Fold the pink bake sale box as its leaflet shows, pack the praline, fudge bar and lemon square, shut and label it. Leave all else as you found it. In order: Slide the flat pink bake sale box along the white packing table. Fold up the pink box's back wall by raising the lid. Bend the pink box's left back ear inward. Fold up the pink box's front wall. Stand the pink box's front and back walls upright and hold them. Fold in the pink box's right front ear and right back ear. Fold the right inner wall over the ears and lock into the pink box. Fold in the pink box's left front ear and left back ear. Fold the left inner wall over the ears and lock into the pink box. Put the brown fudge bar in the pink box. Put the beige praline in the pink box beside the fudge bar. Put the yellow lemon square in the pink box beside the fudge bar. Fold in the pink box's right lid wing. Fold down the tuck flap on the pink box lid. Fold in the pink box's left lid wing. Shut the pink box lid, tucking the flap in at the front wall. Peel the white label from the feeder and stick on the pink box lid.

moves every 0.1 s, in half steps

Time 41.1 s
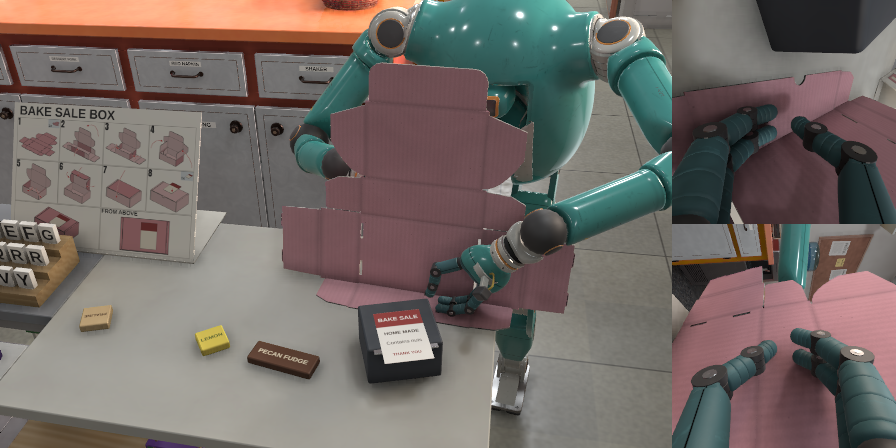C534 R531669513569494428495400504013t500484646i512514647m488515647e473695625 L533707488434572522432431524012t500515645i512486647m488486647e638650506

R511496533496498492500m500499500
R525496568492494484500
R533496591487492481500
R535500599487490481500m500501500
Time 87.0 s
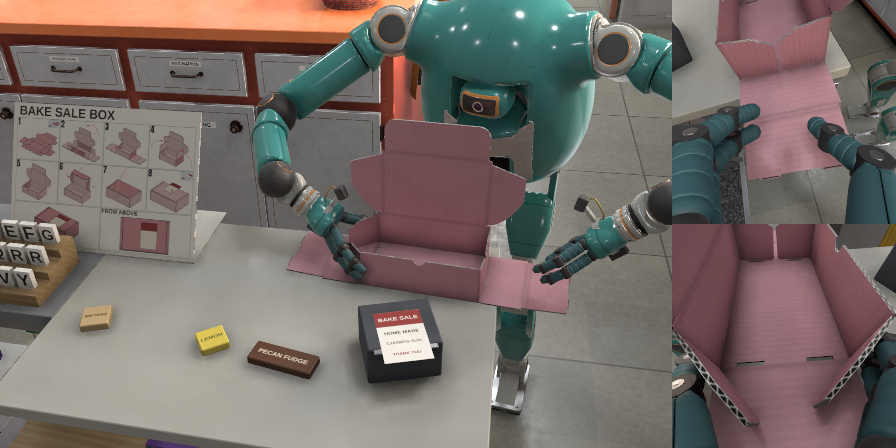C534 R506705526578553466463495407126t500423643i512581642m488577644e456673620 L584699498431569524547517586045t500532646i512469647m488469647e685648525

L518488486461542496500e496486492
L516490492461544499500
L515490493462544502500
L514494498463544503500
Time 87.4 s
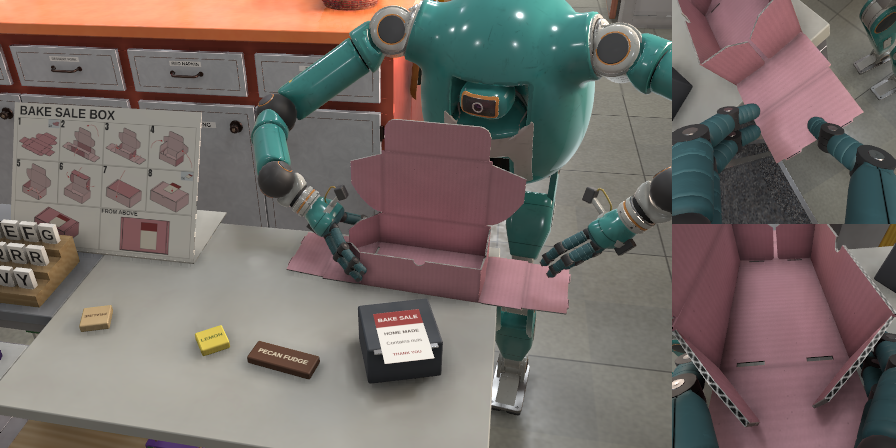C534 R506705526578553466463495407126t500423643i512581642m488577644e455673620 L588696495440577522573541555045t500532646i512469647m488469647e685645524

L514494498465546504500
L514494498466548503500
L514494498466546503500
L511494498465546504500
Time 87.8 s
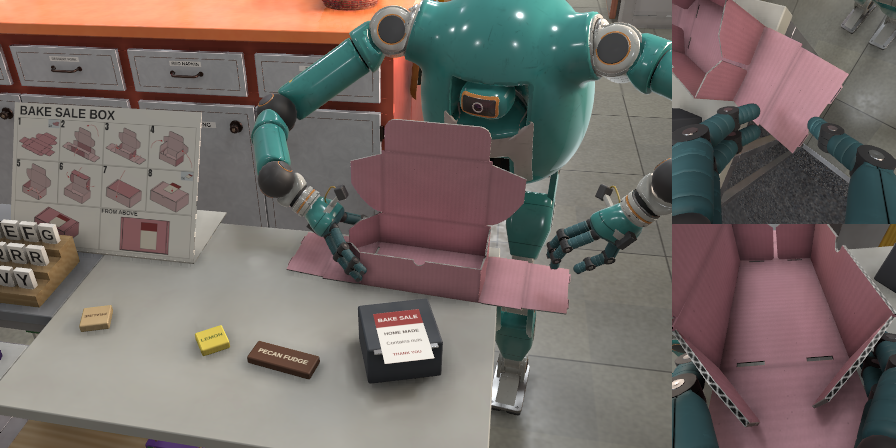C534 R506705526578553466463495407126t500423643i512581642m488577644e455673620 L591695495445581522584551520045t500532646i512469647m488469647e685645524

L513498499467544505500
L513506499470540508500
L511526498479530512500
L510548497490520517500
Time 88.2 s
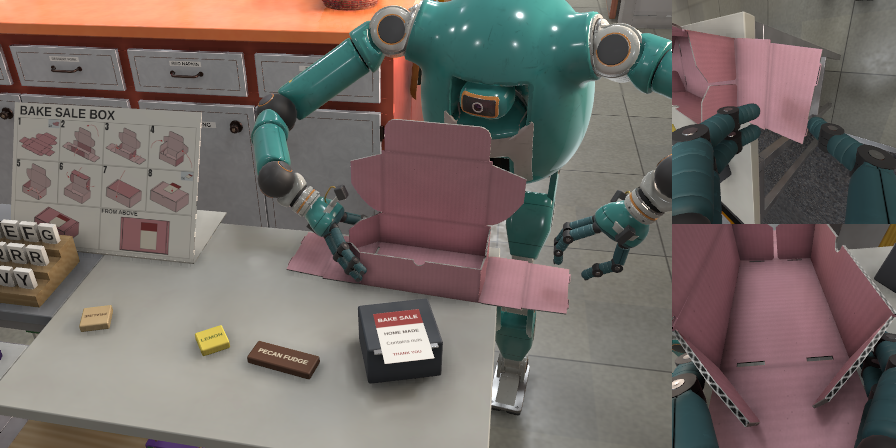C534 R506705526578553466463495407126t500423643i512581642m488577644e455673620 L594697494447583519580556479045t500532646i512469647m488469647e687646526

L504566498499510522500e509540519
L498572499504502522500e504548518
L485558504506500516500e495548511
L471538509505500511500e486538502
